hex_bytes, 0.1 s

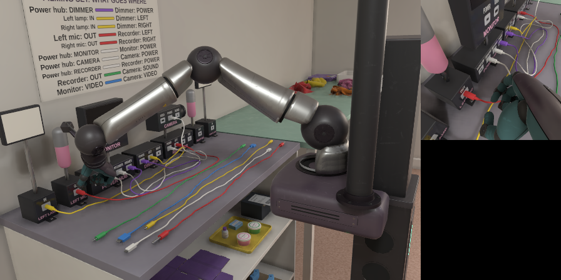R -387 436 992, -55 83 10, 40 16 90, 9, tips 17 30 106, 18 64 108, 7 44 74, -10 40 66, -21 39 60. Base. Camera 519, -1 30 95, 100 5 0

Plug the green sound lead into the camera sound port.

7C97B07BE8707E3734E7B800800800800800800800800800800800800800800800800800800
